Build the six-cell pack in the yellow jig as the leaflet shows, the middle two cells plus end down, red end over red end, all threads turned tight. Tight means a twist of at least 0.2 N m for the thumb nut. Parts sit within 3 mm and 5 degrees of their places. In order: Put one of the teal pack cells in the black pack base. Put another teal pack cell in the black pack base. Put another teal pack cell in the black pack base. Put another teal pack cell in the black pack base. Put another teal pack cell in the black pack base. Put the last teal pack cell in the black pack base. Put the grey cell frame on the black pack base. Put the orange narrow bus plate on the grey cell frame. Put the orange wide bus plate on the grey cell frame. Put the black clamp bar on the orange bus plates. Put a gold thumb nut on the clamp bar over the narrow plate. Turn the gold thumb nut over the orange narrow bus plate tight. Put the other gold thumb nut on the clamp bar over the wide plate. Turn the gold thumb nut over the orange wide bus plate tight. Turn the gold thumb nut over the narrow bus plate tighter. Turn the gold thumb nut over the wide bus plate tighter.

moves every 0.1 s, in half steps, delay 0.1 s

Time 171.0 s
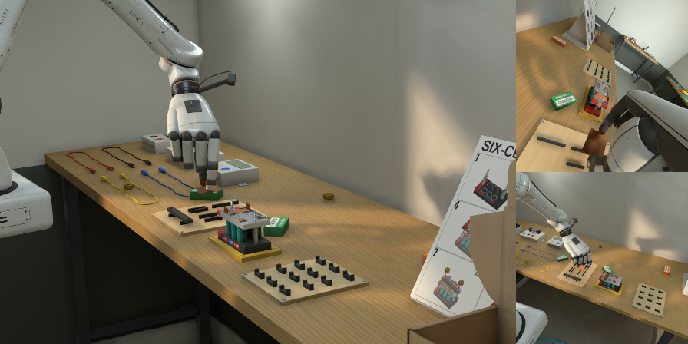C513 R469613710500600500522500402029t521532677i521601678m509564589r486561580l469560572e392482696

R513474468500536502500
R516480462500536502500
R517486459500538500500
R519490457500536500500
R520494455500536500500
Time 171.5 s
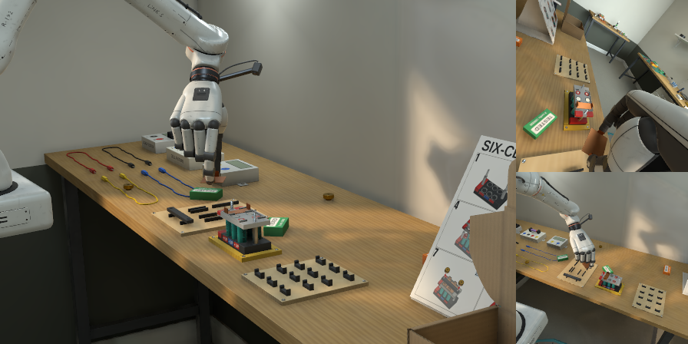C513 R474606700500600500483500402029t521532677i521601678m509564589r486561580l469560572e397484694

R520496453500536500500
R520498451500536500500
R520498451500536500500
R521498449498536500500
R521500449498536500500
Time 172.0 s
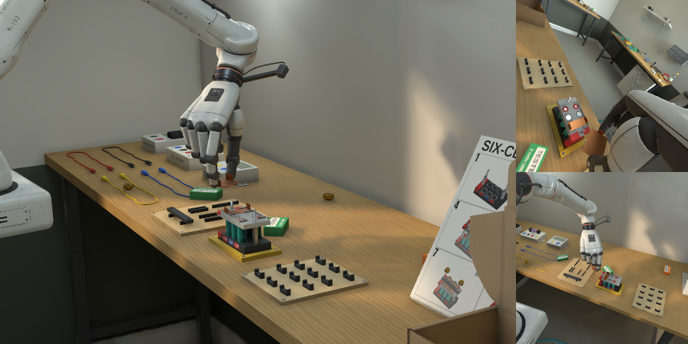C513 R480605688500600500450501413029t521532677i521601678m509564589r486561580l469560572e406489690

R521500449500536500500
R521498449500536500500
R520498451500536500500
R520498453500536500500
R520502453500536500500
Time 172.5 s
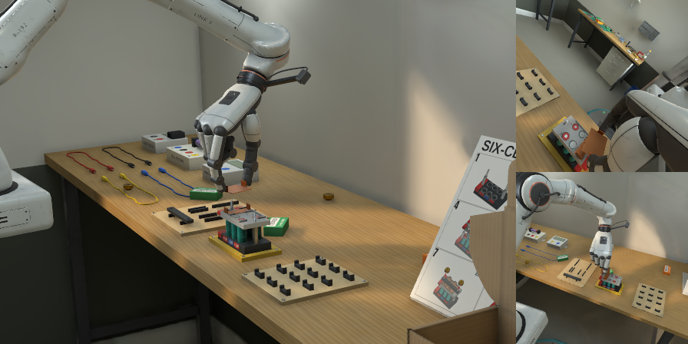C513 R486605675500600500424500435029t521532677i521601678m509564589r486561580l469560572e416495683

R519516459500528498500
R513534468500520498500
R506538483500512500500
R501534494
R500518500
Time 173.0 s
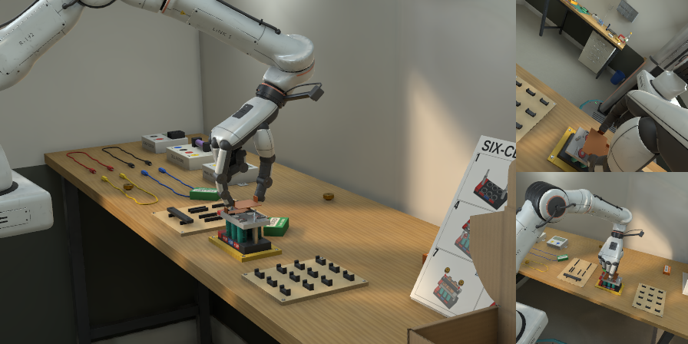C513 R490611665499600500411499455029t521532677i521601678m509564589r486561580l469560572e424503677

R498504500
hold
hold
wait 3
R498496502
hold
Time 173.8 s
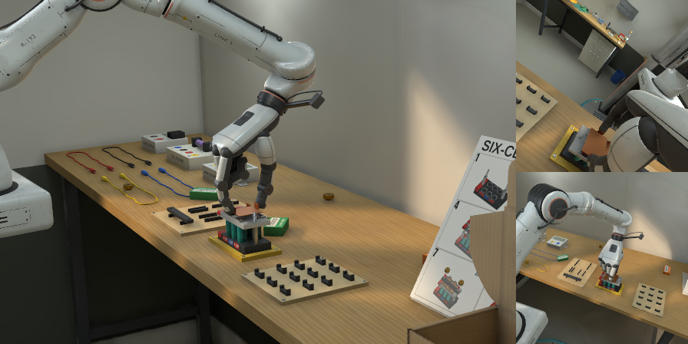C513 R490614665500600500411500455029t521532677i521601678m509564589r486561580l469560572e425504677

hold
hold
R498506502498500498500
R497512504497502495500
R497512504
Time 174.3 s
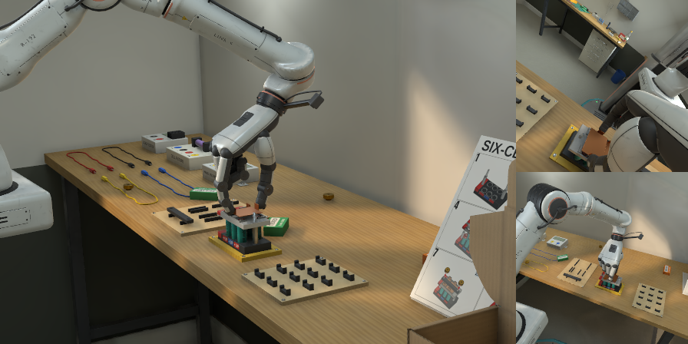C513 R490614666501600499411500455029t521532677i521601678m509564589r486561580l469560572e424504678

R498510502
hold
hold
hold
hold
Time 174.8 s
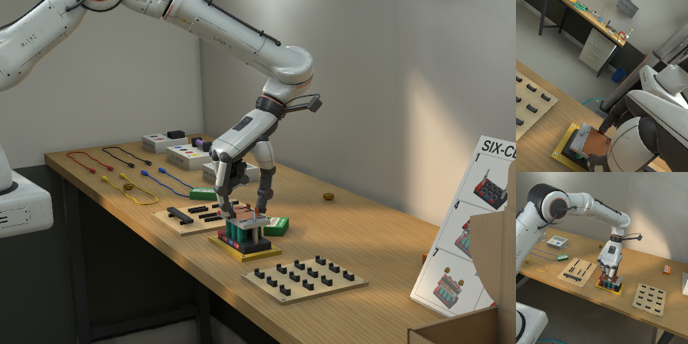C513 R490616666502600498410501456029t521532677i521601678m509564589r486561580l469560572e425504678

Rt500504499i500496499
Rt500501500i500499500
Rt500499500i500501500
Rt500498500i500502500
Rt500498500i500502500
Rt500497500i500503500
Rt500495500i500505500m500499506r500497504l501497503
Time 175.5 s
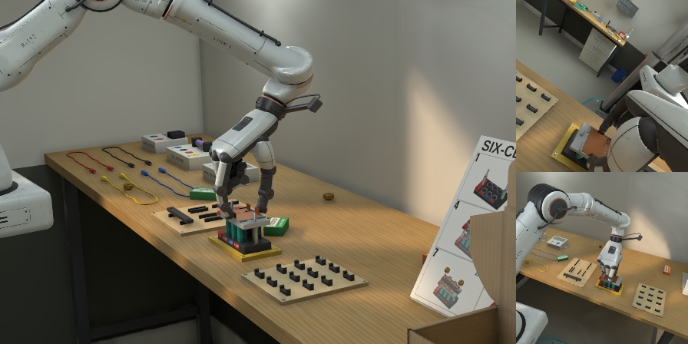C513 R490616666502600498410501456032t521530677i521604678m509564589r486561580l469560572e425504678

Rm500499508r500498504l500498504
Ri500502500m500500508r500497509l501497508
Rm500500508l500499505
Rm500499507r500500505
R498496500m500499506r500500503l501500502
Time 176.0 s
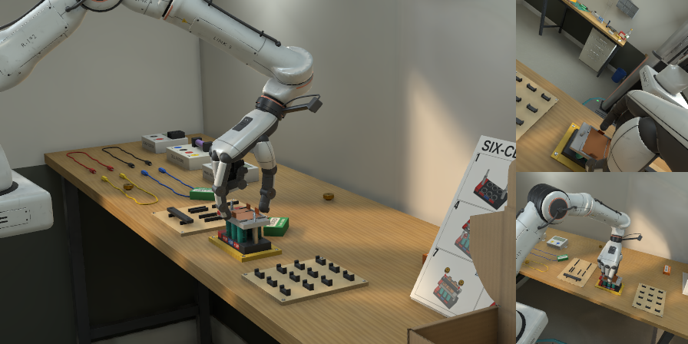C513 R490616666502600498410501456039t521525677i521608678m509563599r486558588l469556580e425504678

R498488500r500500503l501500502
R498474500r500500503l501500502
R492462509500494500500t500495500i500505500r500499502l500500503
R481458523498482500500t500489500i500510500
R470468537496472499500t500485500i500515500
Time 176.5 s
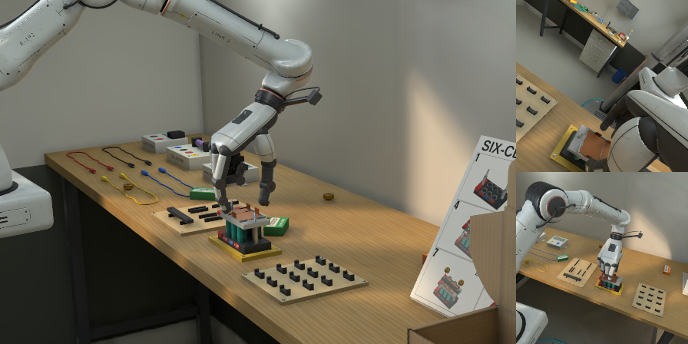C513 R490612666502600499411501454041t521524677i521610678m509562605r486558593l470556583e423502678

R464484546494466499500t500483500i500516500
R461496549494464501500t500483500i500517500
R461498549496464501500t500483500i500516500
R462498547498462500500t500485499i500509500
R462498547498462500500i500507499
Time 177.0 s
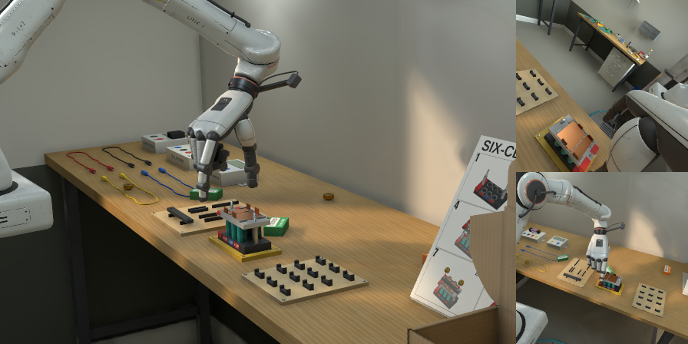C513 R481608678503600495429499429081t521497677i521637678m509562605r486557593l469556584e412492686

R462498547498462502500
R464498546498462502500i500504499
R462498545498464502500
R462498545500464502500
R462500545500462502500
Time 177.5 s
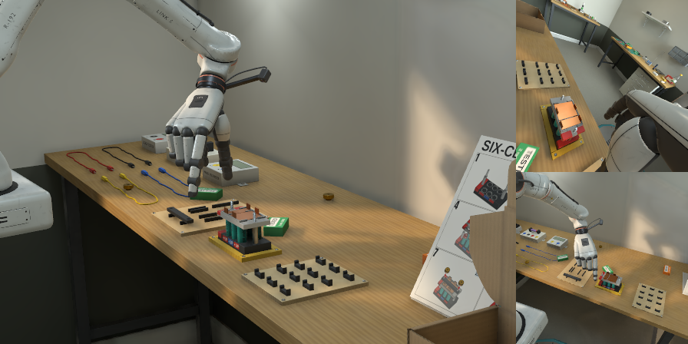C513 R472608691505600495459497409094t521488676i521644677m509562605r486557593l469556584e400485692

R464500544500462500500
R464502544502462502500
R465506542502462502500
R467512538502464502500
R472518535502464502500
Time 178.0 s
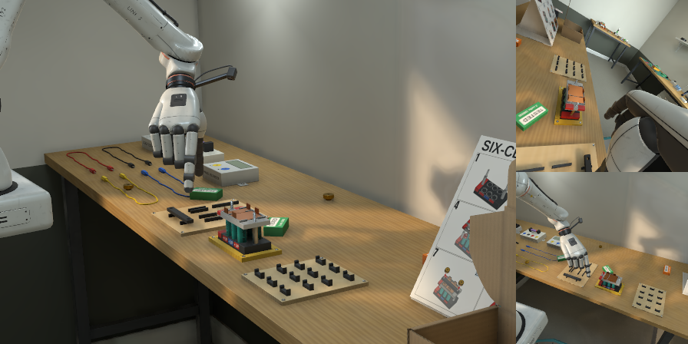C513 R462609703505600496495497400094t521488676i521644677m509562605r486557593l469556584e389480694

R475526532501462504500
R475534530503462505500
R478538526503464505500
R483538521504468503500
R487530516502474502500
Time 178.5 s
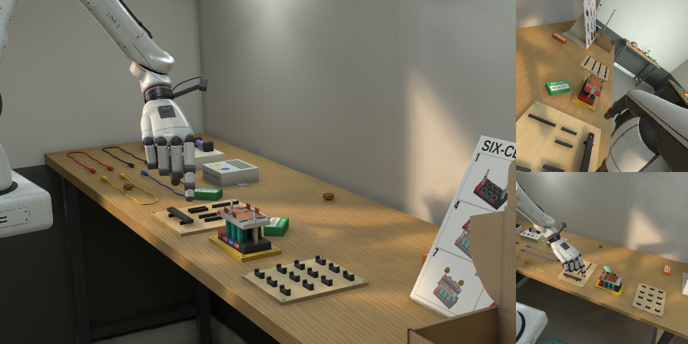C513 R456616711502600498527498404094t521488676i521644677m509562605r486557593l469556584e384479697

R490520510502482502500
R494510507502490502500
R496504501502496500500
hold
hold
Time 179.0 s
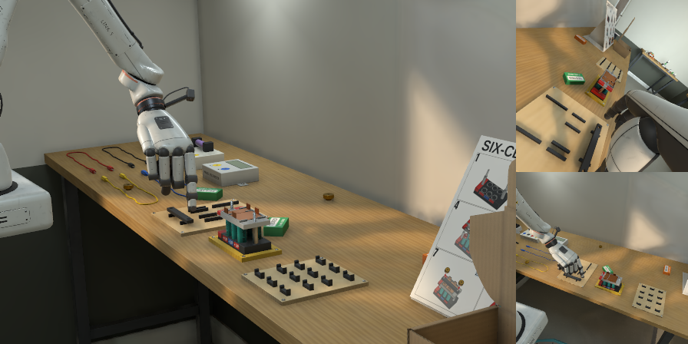C513 R453622715500600500544500410094t521488676i521644677m509562605r486557593l469556584e384479698

hold
hold
R500498498
R503500496
hold
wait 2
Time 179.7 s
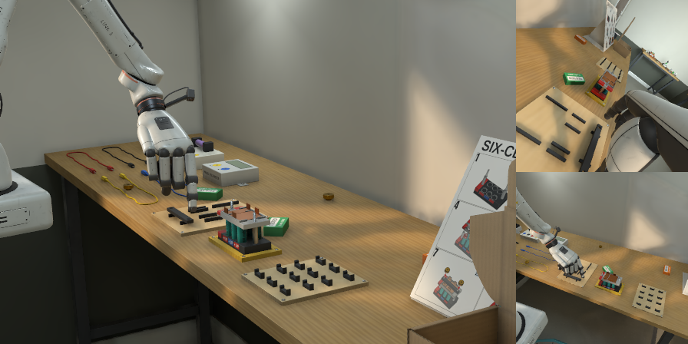C513 R453622715500600500544500410094t521488676i521645677m509562605r486557593l469556584e384479698

R499510496
R498524491
R498530489
R499528494
R501524496
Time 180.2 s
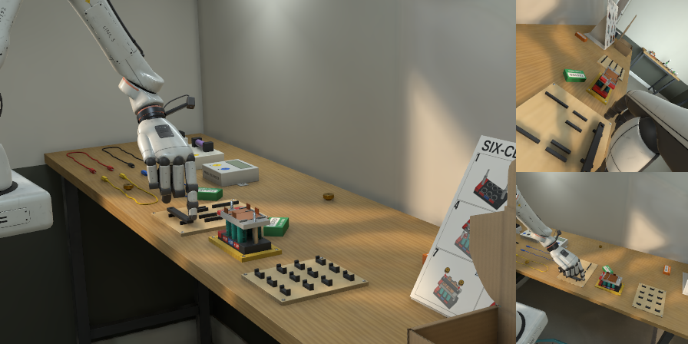C513 R453628713500600500544500410094t521488676i521645677m509562605r486557593l469556584e386480699

R498522498
R498512498
hold
hold
Rt500505501i500494501
Ri500494502
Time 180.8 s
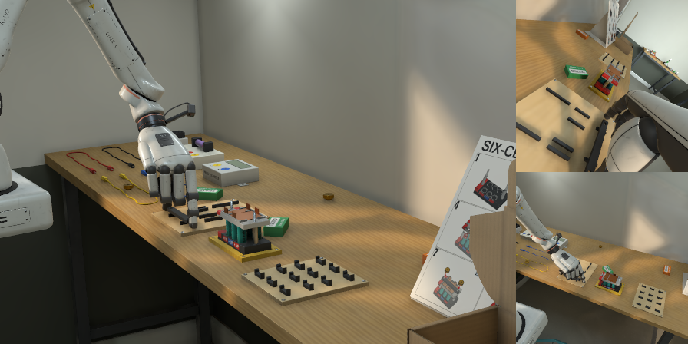C513 R453631713500600500544500410094t521488676i521645677m509562605r486557593l469556584e389482702

R500500500t501509502i501491502m500500497r500501497l501500498
Rt501500500i500499500m500500501r500500501l501500500
Rt500503500i500497500m500500499r499500500l501500499
Rt500507501i500493501m500500496r500501497l500500497
Rt500512502i500489502r500500496l501500496
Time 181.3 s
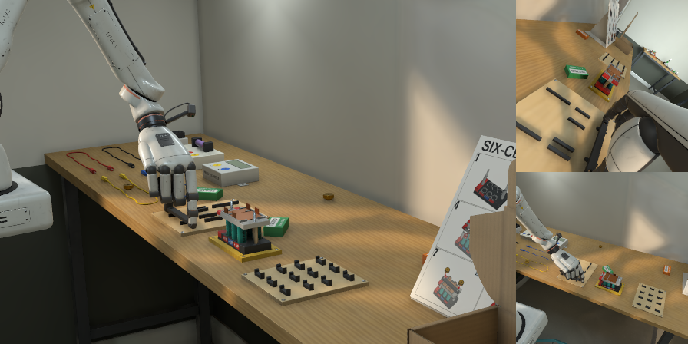C513 R453631713500600500544500410084t522494677i521637679m509562605r486557593l470556584e389482702

Ri500490501m500500495r500500496l501501496
Rm500500496r500500496l501501497
Rm500500496r500501496l501501497
Rt500510501m500500496r500501496l500501497
Ri501491501m500500496r500501496l500501497
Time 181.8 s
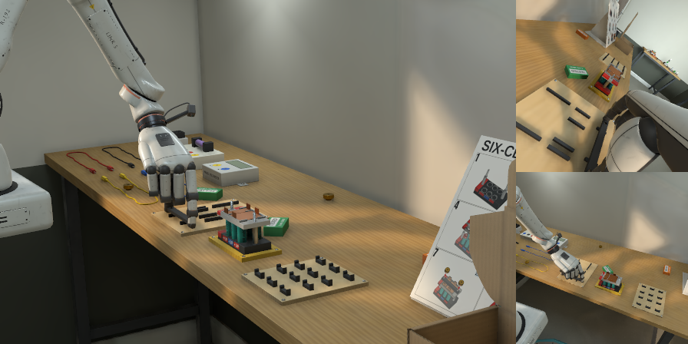C513 R453631713500600500544500410079t521497678i521634679m509562597r486558586l470557578e389482702

Ri501490501m500500496r499501496l500501497
Rm500500496r499501496l500501497
hold
R498496498t500510501m500502498r500502498
R501482496
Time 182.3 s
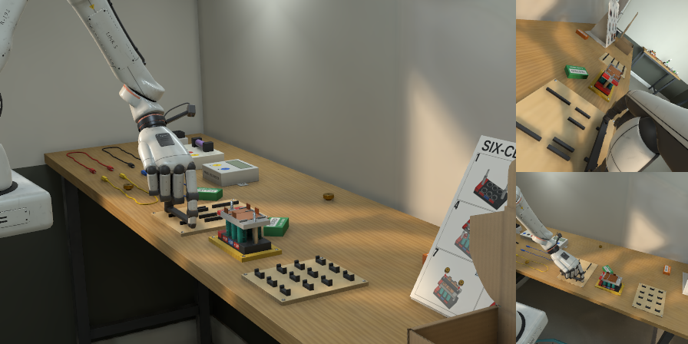C513 R453631713500600500544500410079t521498678i522634679m509562590r486559580l469559573e389482702

R504464493
R510446480
R520434465
R531430449
R539436439
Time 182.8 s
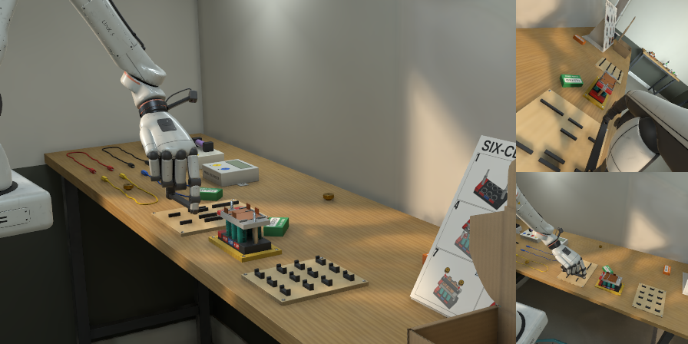C513 R456621710500600500544500410080t521498677i522634679m509564589r486560580l469559573e383478695

R547452430498500500500
R551470423
R556484418
R556492418
R556498418
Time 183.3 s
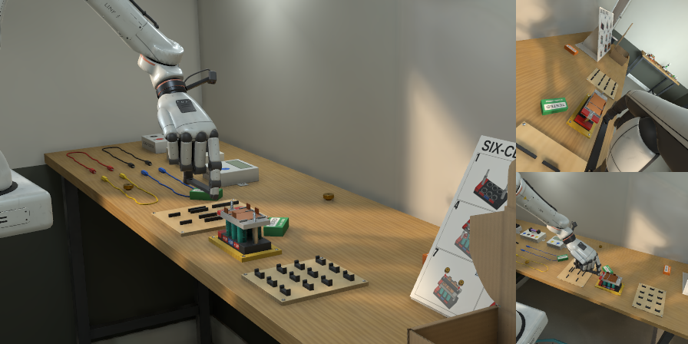C513 R469610691499600501544501410080t521498677i522634679m509564589r486560580l469559573e381475684

R554500419
R551500423
R545502434496498497500
R533510452
R518516473
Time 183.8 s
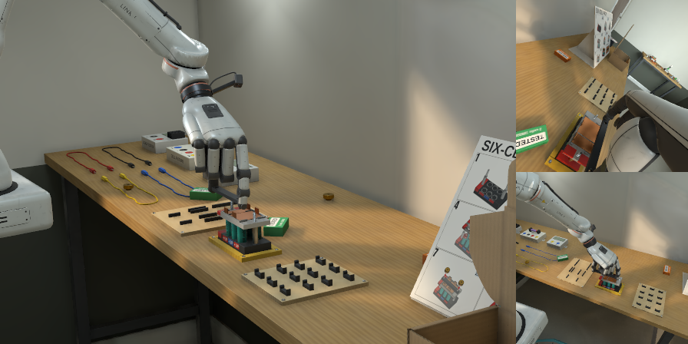C513 R483610670499600501545501411080t521498677i522634679m509564589r486560580l469559573e388477679

R508512489
hold
Rt502510501i500489501r499501499
hold
hold
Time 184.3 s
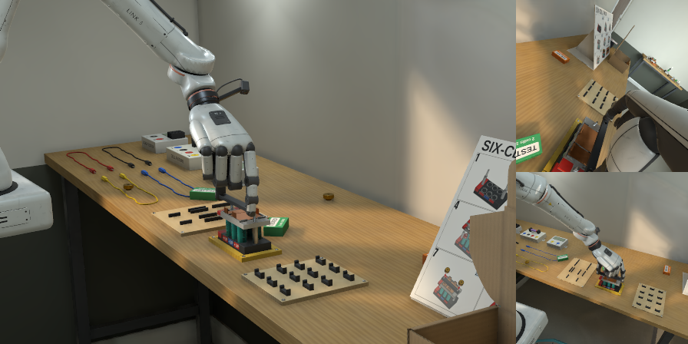C513 R485612666500600500545500411080t522498677i522634679m509564589r486560580l469559573e391478679

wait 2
Rt499511501
R498500502
hold
R498498500
hold
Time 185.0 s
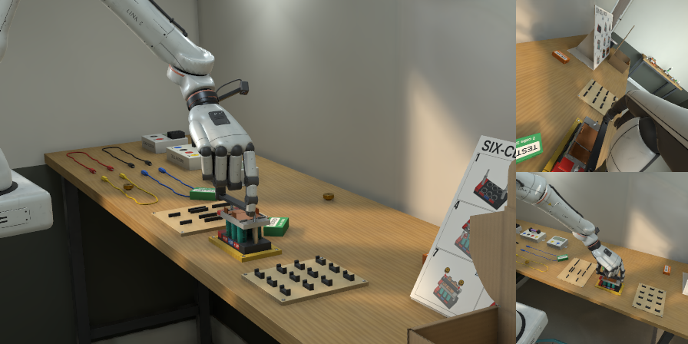C513 R485612667500600499545499411080t522497677i521634678m509564589r485561579l469559573e391478679

R504498501
R511502504499500504500
R517504508499500506500
R517506508499500506500
R511504504
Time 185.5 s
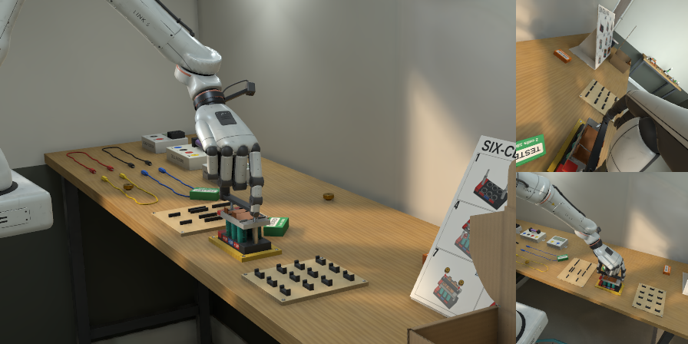C513 R488613668497600499545500411080t522497677i521634678m509564589r485561579l469559573e393479680

R504502501
R498502500
R498504500
R498506500
R498506500
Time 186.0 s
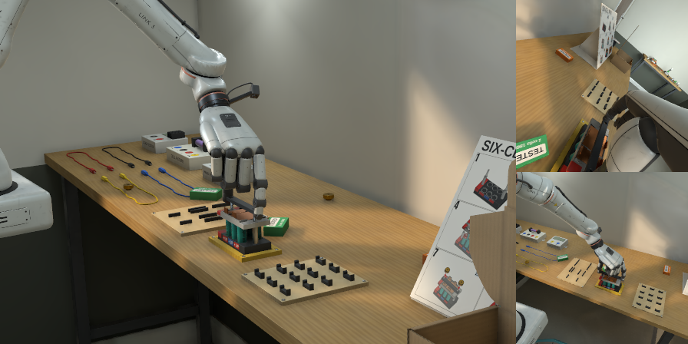C513 R489614668496600499545500411080t522497677i521634678m509564589r485561579l469559573e396481680

R498504500
hold
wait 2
R498506498
R498514498
R498514500
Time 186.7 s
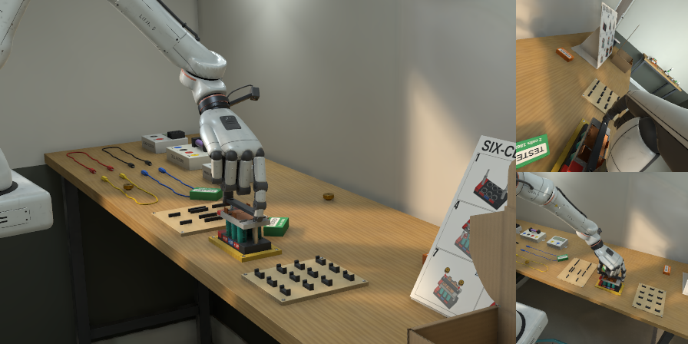C513 R489616668497600499545500411080t522497677i521634678m509564589r485561579l469559573e397481681

R498508500
R498504500
hold
hold
Rt499508501i500493501
